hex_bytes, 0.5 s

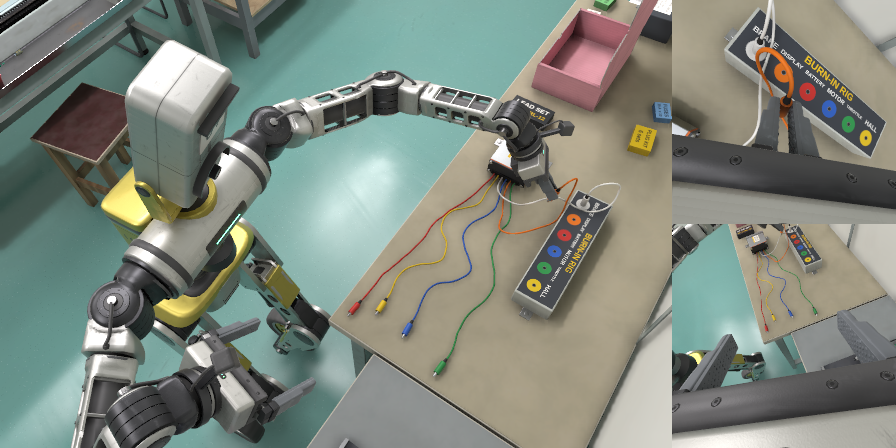R -133 750 267, 61 57 55, 68 -1 -74, 110. L 401 1045 729, 52 80 -31, -24 -21 -95, 11. Base. Camera 1163, -6 84 54, 100 7 0

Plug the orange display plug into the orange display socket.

80080080080080080000094D8149F5766AD9B63FFD800800800
